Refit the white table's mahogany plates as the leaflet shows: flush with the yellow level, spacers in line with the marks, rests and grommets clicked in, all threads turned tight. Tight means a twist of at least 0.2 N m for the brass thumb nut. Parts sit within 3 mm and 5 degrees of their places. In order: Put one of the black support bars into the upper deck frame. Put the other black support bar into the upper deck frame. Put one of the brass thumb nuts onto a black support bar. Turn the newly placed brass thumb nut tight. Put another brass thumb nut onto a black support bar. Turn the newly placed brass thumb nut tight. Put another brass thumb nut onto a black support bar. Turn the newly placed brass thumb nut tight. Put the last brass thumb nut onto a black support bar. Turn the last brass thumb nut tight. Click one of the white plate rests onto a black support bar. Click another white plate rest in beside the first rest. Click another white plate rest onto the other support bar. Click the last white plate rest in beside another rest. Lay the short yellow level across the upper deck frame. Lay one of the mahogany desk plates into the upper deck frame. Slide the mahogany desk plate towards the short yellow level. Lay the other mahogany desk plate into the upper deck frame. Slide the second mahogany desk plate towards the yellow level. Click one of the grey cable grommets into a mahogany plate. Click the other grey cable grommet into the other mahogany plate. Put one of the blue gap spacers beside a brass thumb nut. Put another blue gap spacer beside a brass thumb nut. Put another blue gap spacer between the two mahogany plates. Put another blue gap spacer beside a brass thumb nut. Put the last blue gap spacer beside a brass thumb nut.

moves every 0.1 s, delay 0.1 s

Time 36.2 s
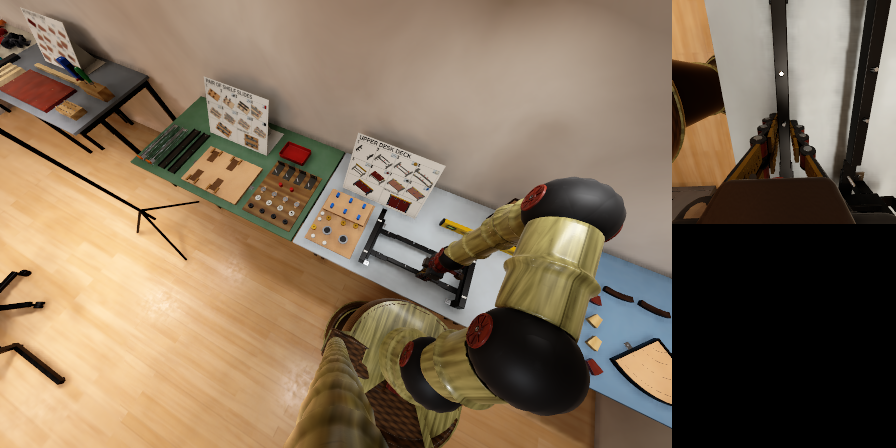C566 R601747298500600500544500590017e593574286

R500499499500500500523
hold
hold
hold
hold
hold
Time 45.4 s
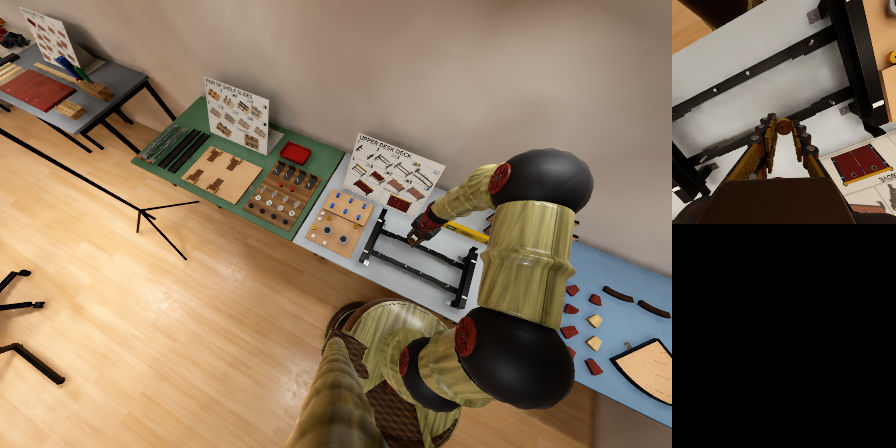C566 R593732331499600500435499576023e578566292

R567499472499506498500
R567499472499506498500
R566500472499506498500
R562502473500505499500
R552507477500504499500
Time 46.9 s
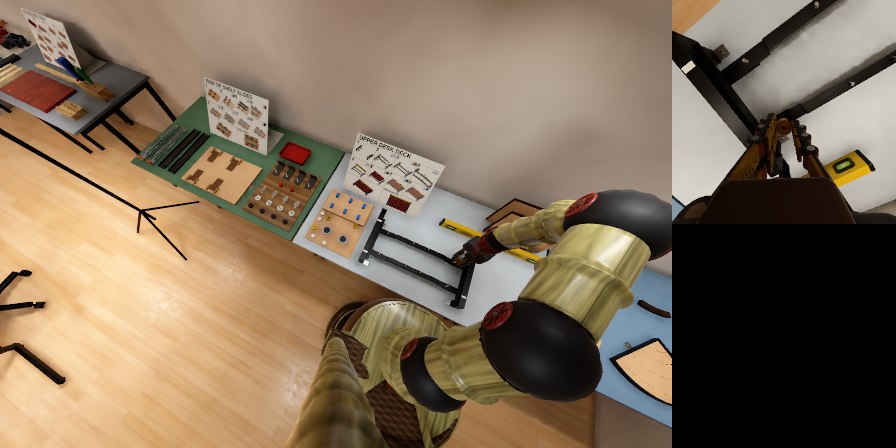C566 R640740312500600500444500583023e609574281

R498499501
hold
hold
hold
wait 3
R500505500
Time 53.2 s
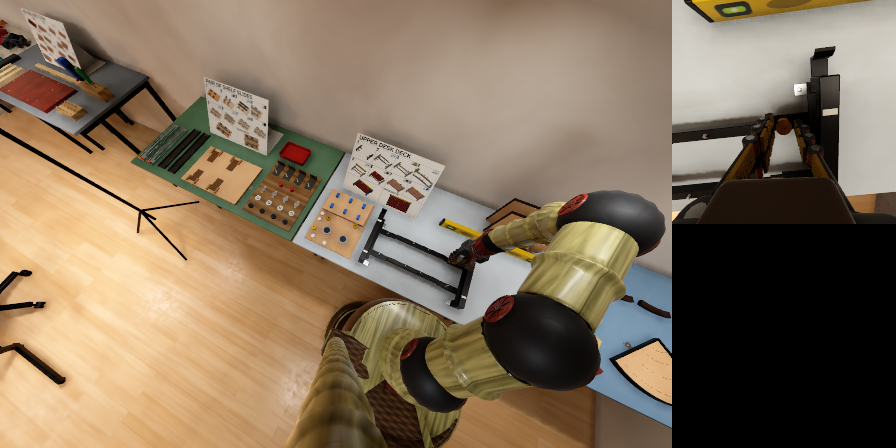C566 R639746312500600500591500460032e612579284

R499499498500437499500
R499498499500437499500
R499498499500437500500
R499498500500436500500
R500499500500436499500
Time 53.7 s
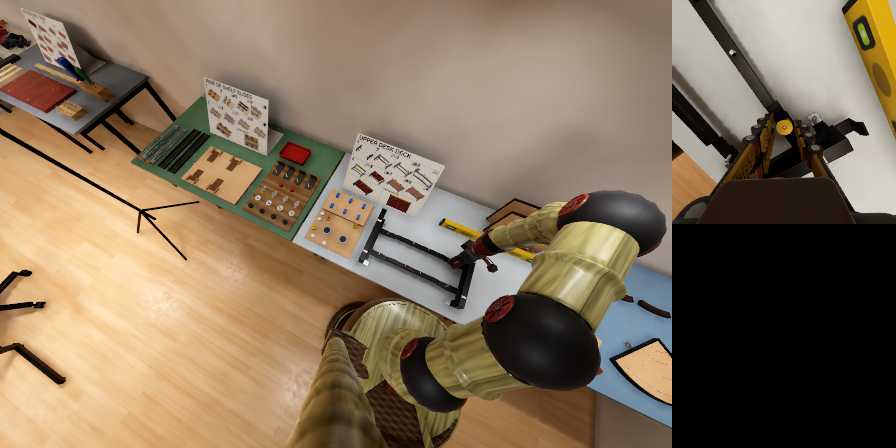C566 R639745312500600500577500564032e612579283

R499499499500437499500
R499498499500437499468
R499498499500437500500
R499498499500441500500
R500498500500461500500
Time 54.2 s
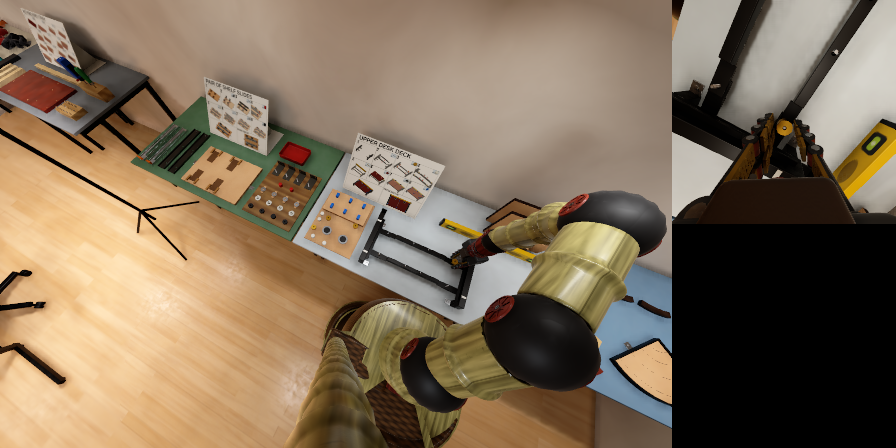C566 R639746312500600500475500597031e612579283

R499499499
hold
hold
hold
hold
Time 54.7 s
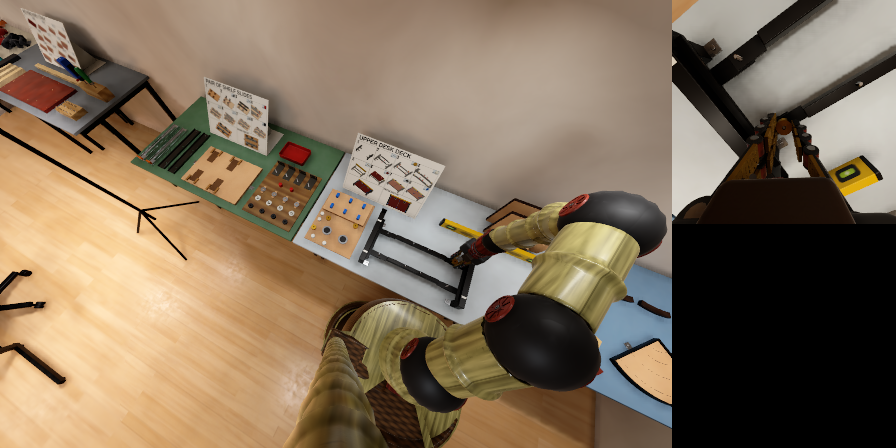C566 R640745312500600500444499583023e612579283

R499499498500525500500
R499499498500550500500
R499499499500563500500
R499499499500564500500
R499499499500563500500
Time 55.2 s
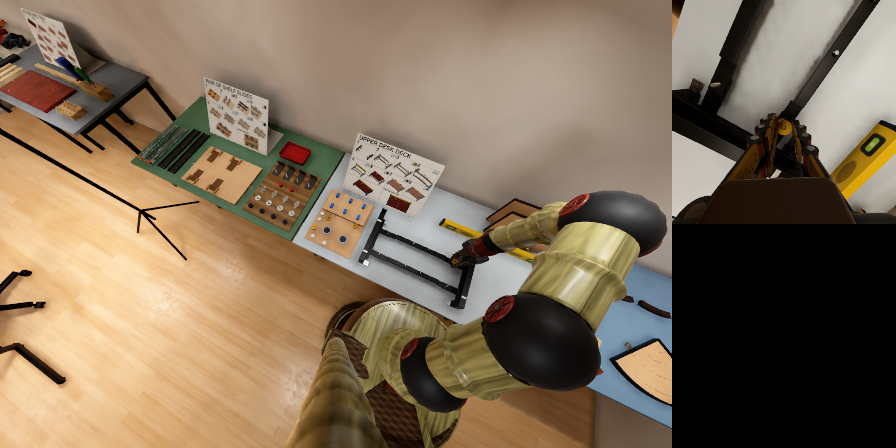C566 R640745312500600500496500600023e612579283

R499499499500563501500
R499499499500563501500
R499499499501564500500
R499498499501564500500
R499498499501564501500
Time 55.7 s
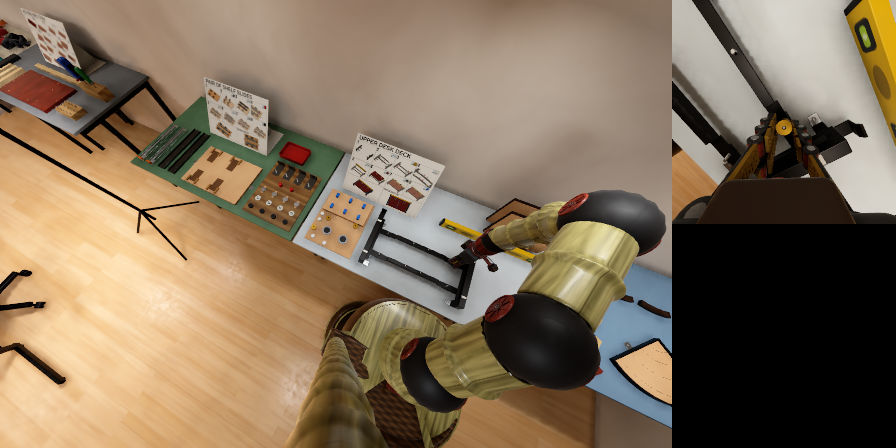C566 R639746312500600500588500547023e612579284

R499498499501563500500
R500498499500563500500
R500498499500563501500
R500498499501564500500
R500498499501564500500
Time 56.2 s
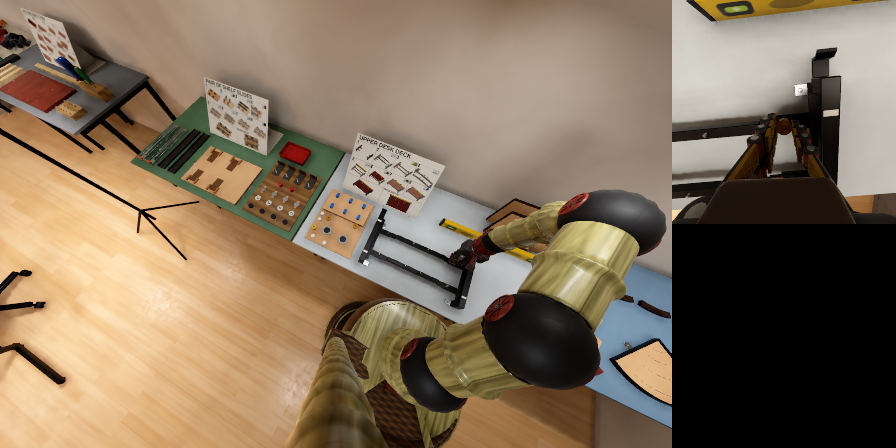C566 R639746312500600500581500441023e612579284

R500498499501563500500
R500498499501563500500
R500498499501564500500
R500498499501564500500
R500498498501563500500
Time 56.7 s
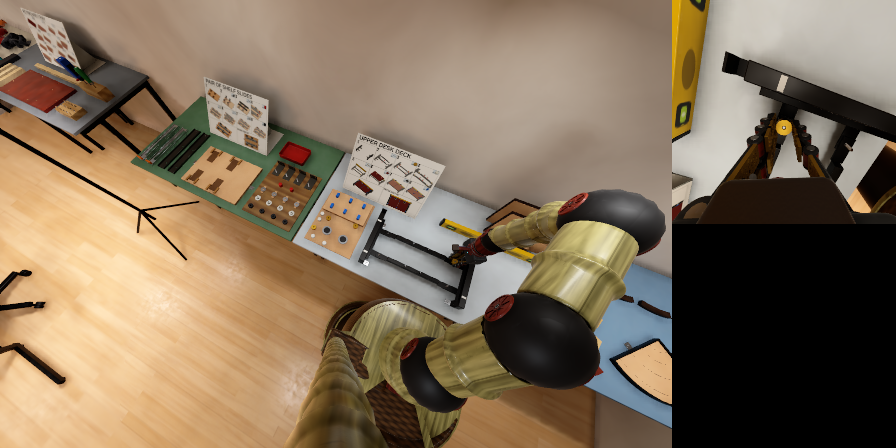C566 R639746312500600499482499402023e612579284

R500498498501563500500
R500498498501564500500
R500498498501564500500
R500498498501563500510
R499498498500563500509
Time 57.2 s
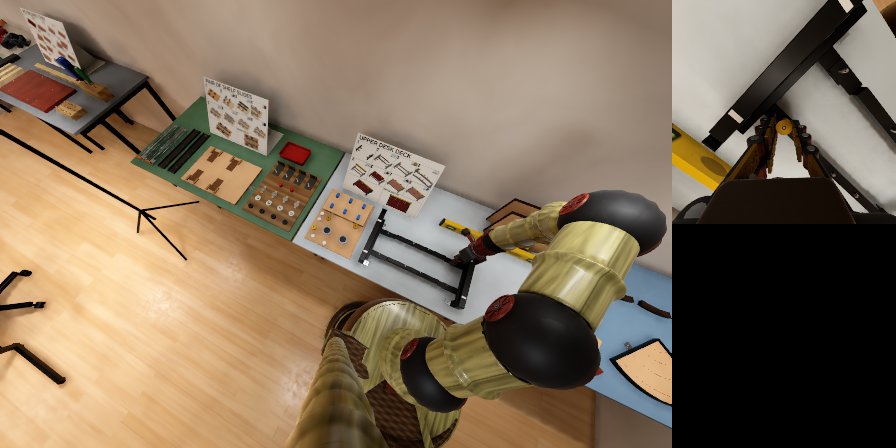C566 R639746312500600500404500474023e612579283

R499498498500559500500
R499498498500539500500
hold
hold
hold
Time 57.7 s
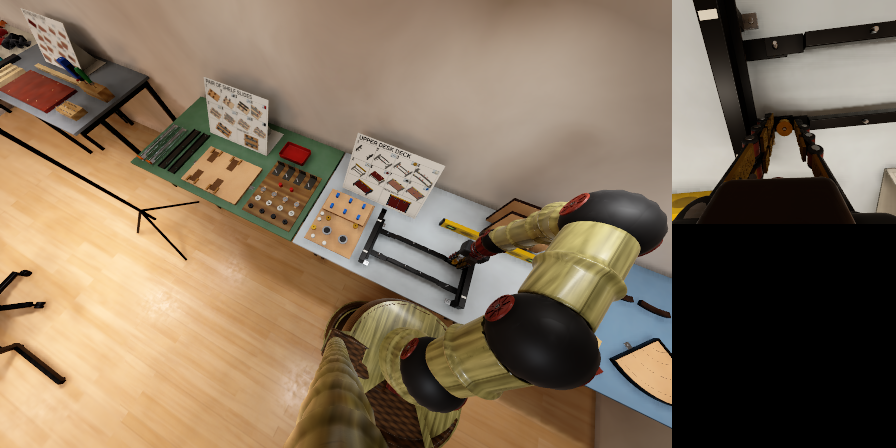C566 R639746312500600500413500550032e612579284

R500498500500500500500
hold
hold
hold
hold
R499499499500475499500
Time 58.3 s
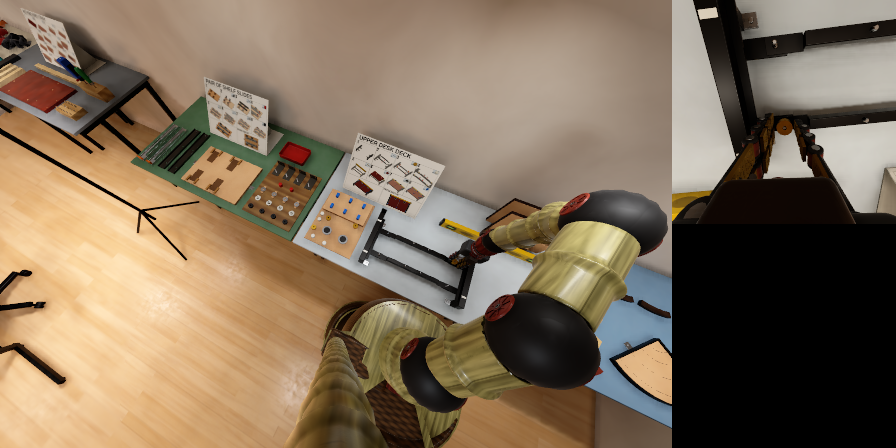C566 R640745312500600500413500550032e612579284

R499499499500450499500
R499498499500437500500
R499498500500437500500
R499498500500437500500
R499499499500437499500
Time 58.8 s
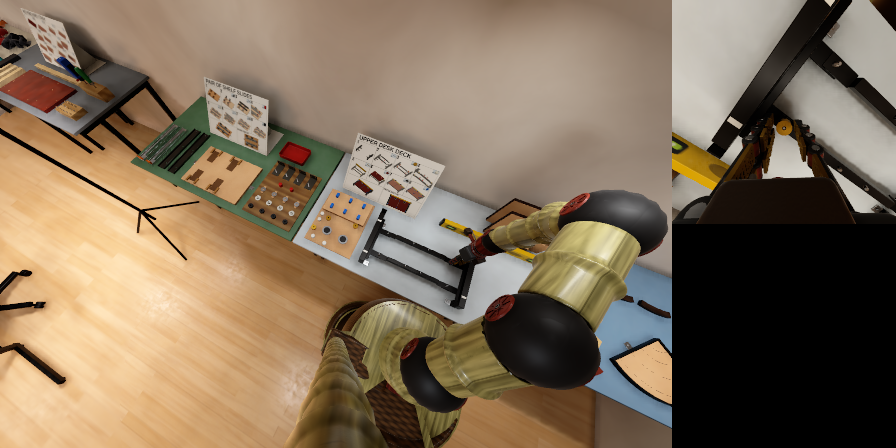C566 R639746312500600500407500464032e612579284

R499498499500437499500
R499499499499436500500
R500498500499436500500
R500499499500437500500
R499498499500437500500
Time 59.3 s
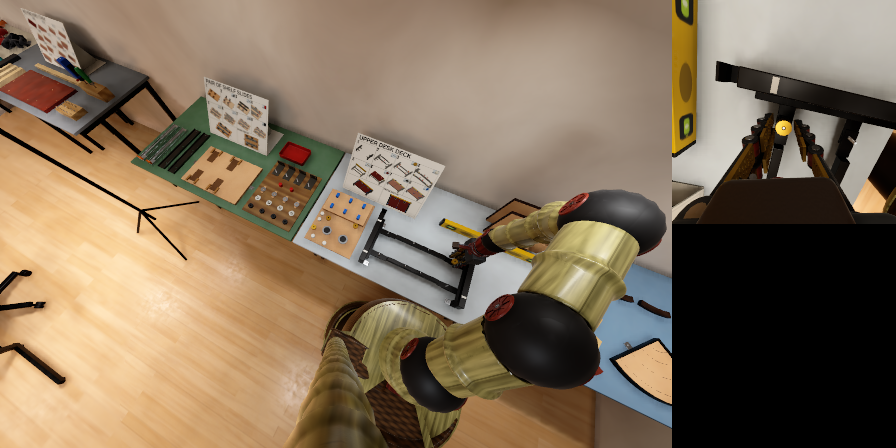C566 R640746312500600500492500400032e612579284

R499498499500437499500
R499498499500436499500
R499499499500437500500
R499499499500437500500
R500498500500437499500
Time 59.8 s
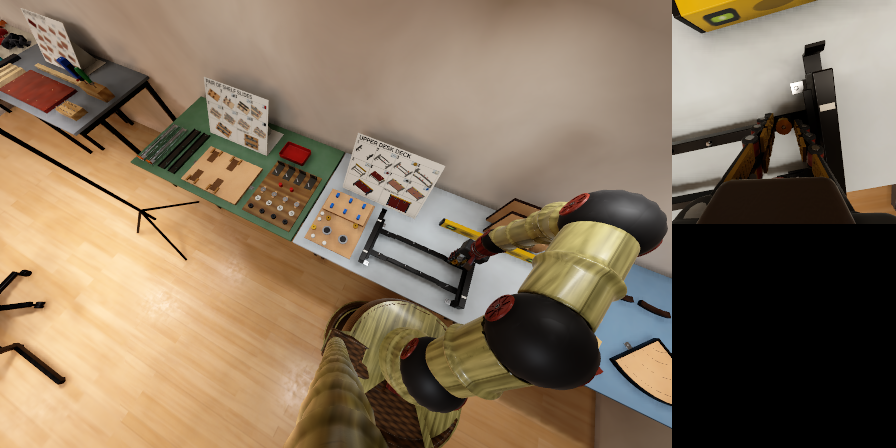C566 R640746312500600500586500449032e612579284

R499498499500436499500
R499498499499436499500
R499499499499437500500
R499499500500437500500
R499499500500437500500
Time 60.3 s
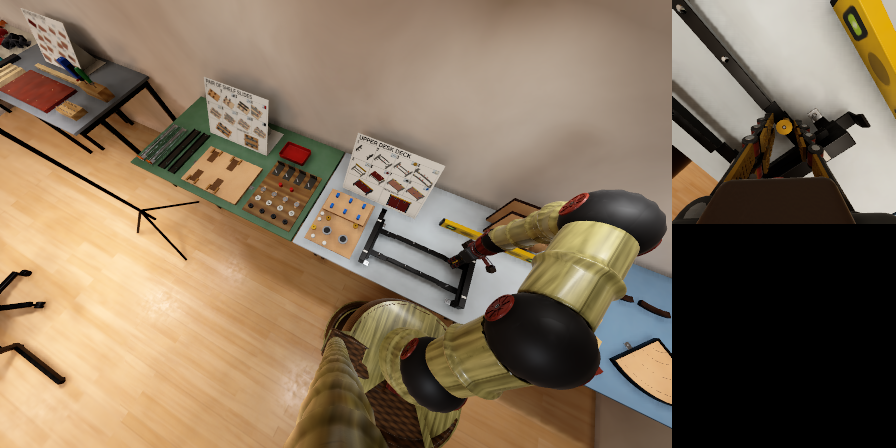C566 R640746312500600500583500555032e612579284

R499498499500437499500
R499498499500437499500
R499498499500436500468
R499498499500436500500
R500498500500441500500
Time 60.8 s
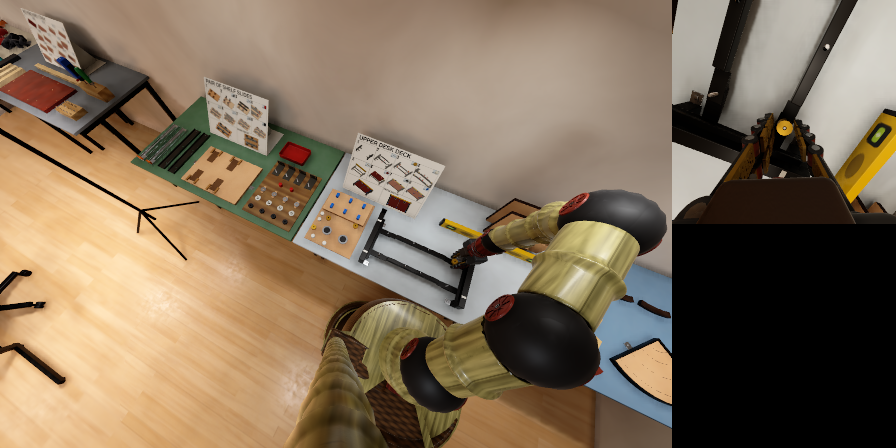C566 R639746312500600500486500599032e612579284

R499499499500462499500
R499499499500484500500
R499499499500497500500
hold
hold
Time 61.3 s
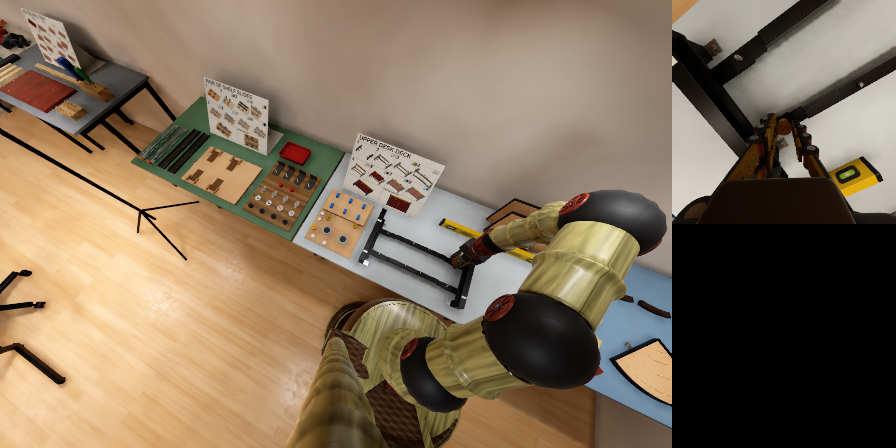C566 R639746312500600500444500583024e612579284

hold
R500498499500525500500
R500498499500550500500
R500498499500563500500
R500498499500564500500
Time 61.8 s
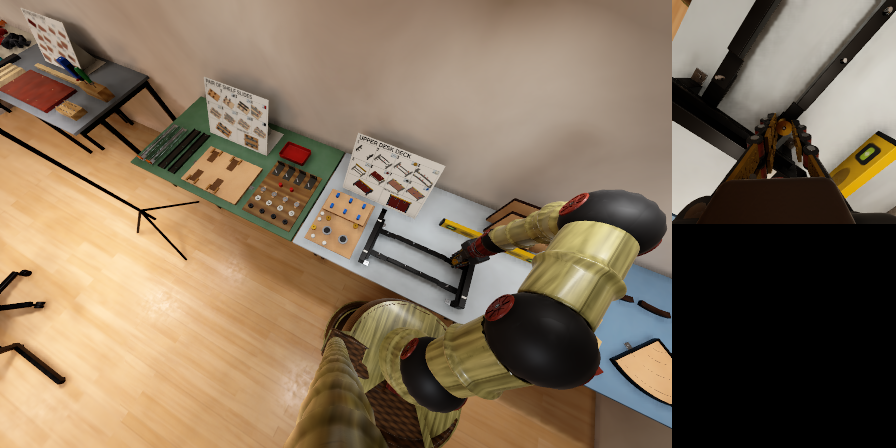C566 R639746312500600500484500599023e612579284

R500498499501563500500
R500498499501563500500
R500498499501564500500
R500498499501564500500
R500498498501563500500
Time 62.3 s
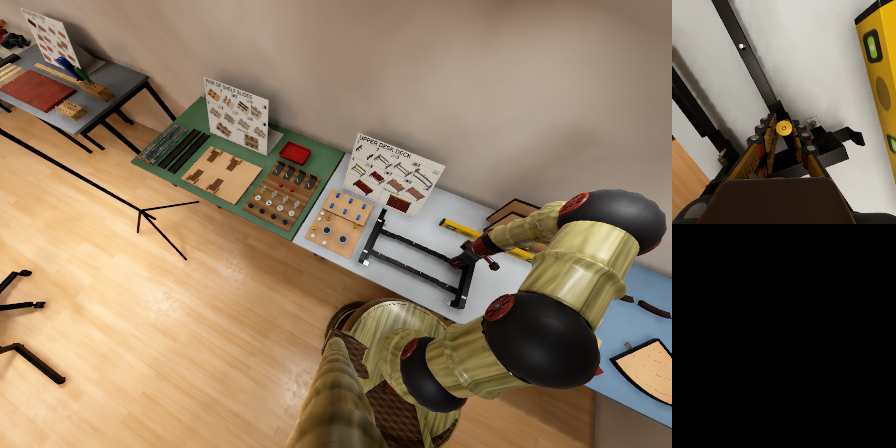C566 R639746312500600500582500557023e612579284

R500498498501563500500
R500498498501564500500
R500498498500564500500
R499498498500563500500
R499498498501563500500
